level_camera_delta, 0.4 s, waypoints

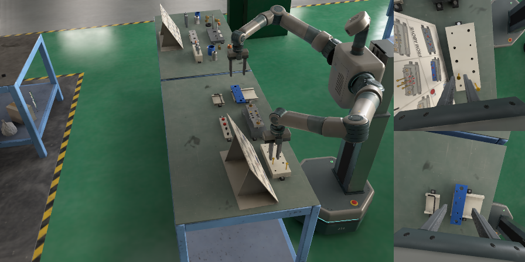R 207 1196 2055, 0 100 0, 99 0 14, 76. L 332 1271 1327, 0 100 0, 99 0 12, 26. Base. Camera 1360, -3 63 78, 100 5 0

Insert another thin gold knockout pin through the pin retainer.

R500500500500500500500 L500503500500500500501 B500500500
